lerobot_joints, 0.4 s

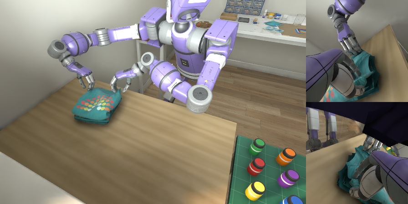R joints 108 56 -63 70 118 -99 -103, 534 -304 853, 14 12 -98, -44 90 5, 23, tips 15 28 124, 21 66 125, 4 66 125, -13 66 121. L joints 105 16 -81 123 26 -75 49, 450 -146 853, 34 -13 -93, -55 78 -31, 23, tips 15 -28 124, 21 -66 125, 4 -66 125, -13 -66 122. Torso joints 283. Base. Camera 897 420 1404, -58 -45 -67, -61 79 -1
{"right_j1.pos": 108.1, "right_j2.pos": 56.3, "right_j3.pos": -62.6, "right_j4.pos": 69.7, "right_j5.pos": 118.0, "right_j6.pos": -98.9, "right_j7.pos": -102.5, "right_grip.pos": 24, "right_thumb_x.pos": 14.9, "right_thumb_y.pos": 27.8, "right_thumb_z.pos": 124.2, "right_index_x.pos": 21.1, "right_index_y.pos": 65.9, "right_index_z.pos": 125.2, "right_middle_x.pos": 3.7, "right_middle_y.pos": 65.6, "right_middle_z.pos": 125.4, "right_ring_x.pos": -12.8, "right_ring_y.pos": 66.3, "right_ring_z.pos": 121.4, "left_j1.pos": 105.3, "left_j2.pos": 15.8, "left_j3.pos": -81.4, "left_j4.pos": 123.5, "left_j5.pos": 26.2, "left_j6.pos": -74.6, "left_j7.pos": 48.8, "left_grip.pos": 24, "left_thumb_x.pos": 15.0, "left_thumb_y.pos": -27.7, "left_thumb_z.pos": 124.0, "left_index_x.pos": 21.4, "left_index_y.pos": -65.9, "left_index_z.pos": 125.5, "left_middle_x.pos": 3.8, "left_middle_y.pos": -65.8, "left_middle_z.pos": 125.3, "left_ring_x.pos": -12.7, "left_ring_y.pos": -66.0, "left_ring_z.pos": 121.6, "t1.pos": 283.3, "forward.pos": 0.0, "left.pos": 0.0, "turn_left.pos": 0.0}

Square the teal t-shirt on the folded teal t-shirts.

{"right_j1.pos": 109.9, "right_j2.pos": 56.4, "right_j3.pos": -62.2, "right_j4.pos": 69.8, "right_j5.pos": 117.9, "right_j6.pos": -100.4, "right_j7.pos": -99.1, "right_grip.pos": 24, "right_thumb_x.pos": 14.9, "right_thumb_y.pos": 27.3, "right_thumb_z.pos": 124.1, "right_index_x.pos": 21.1, "right_index_y.pos": 65.7, "right_index_z.pos": 125.2, "right_middle_x.pos": 3.9, "right_middle_y.pos": 66.0, "right_middle_z.pos": 125.0, "right_ring_x.pos": -12.8, "right_ring_y.pos": 66.3, "right_ring_z.pos": 121.3, "left_j1.pos": 107.4, "left_j2.pos": 14.8, "left_j3.pos": -79.0, "left_j4.pos": 123.6, "left_j5.pos": 31.4, "left_j6.pos": -77.4, "left_j7.pos": 48.4, "left_grip.pos": 25, "left_thumb_x.pos": 14.9, "left_thumb_y.pos": -27.5, "left_thumb_z.pos": 124.1, "left_index_x.pos": 21.3, "left_index_y.pos": -66.3, "left_index_z.pos": 125.6, "left_middle_x.pos": 3.5, "left_middle_y.pos": -66.6, "left_middle_z.pos": 125.3, "left_ring_x.pos": -12.4, "left_ring_y.pos": -66.0, "left_ring_z.pos": 121.4, "t1.pos": 283.3, "forward.pos": 0.1, "left.pos": 0.2, "turn_left.pos": 0.0}
